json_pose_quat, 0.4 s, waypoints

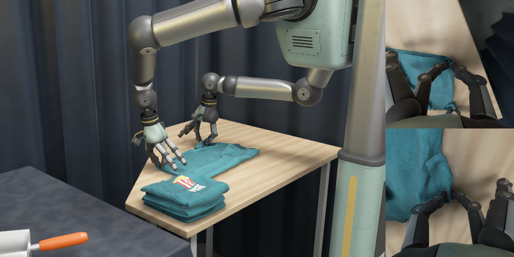R 573 -111 772, 12 3 -99, 98 18 12, 0, tips 0 -12 144, 23 92 138, 0 6 147, -23 92 138. L 531 172 770, -11 -17 -98, 99 -1 -11, 0, tips 0 10 146, 23 -97 134, 0 -7 148, -23 -97 134. Base. Camera -550 1260 1353, 62 -73 -29, -76 -65 1
{"right": {"position": [0.573, -0.111, 0.772], "rotation": [0.037, 0.639, 0.767, 0.051], "gripper": 0.000, "thumb": [0.000, -0.012, 0.144], "index": [0.023, 0.092, 0.138], "middle": [0.000, 0.006, 0.147], "ring": [-0.023, 0.092, 0.138]}, "left": {"position": [0.531, 0.172, 0.770], "rotation": [0.022, 0.704, 0.703, -0.098], "gripper": 0.000, "thumb": [0.000, 0.010, 0.146], "index": [0.023, -0.097, 0.134], "middle": [0.000, -0.007, 0.148], "ring": [-0.023, -0.097, 0.134]}, "base": [0.000, 0.000, 0.000]}

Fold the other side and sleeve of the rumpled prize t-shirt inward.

{"right": {"position": [0.571, -0.112, 0.771], "rotation": [0.033, 0.639, 0.767, 0.044], "thumb": [0.000, 0.016, 0.128], "index": [0.023, 0.081, 0.144], "middle": [0.000, -0.035, 0.116], "ring": [-0.023, 0.084, 0.143]}, "left": {"position": [0.526, 0.173, 0.768], "rotation": [0.023, 0.707, 0.701, -0.096], "thumb": [0.000, -0.020, 0.128], "index": [0.023, -0.087, 0.140], "middle": [0.000, 0.036, 0.116], "ring": [-0.023, -0.087, 0.141]}}
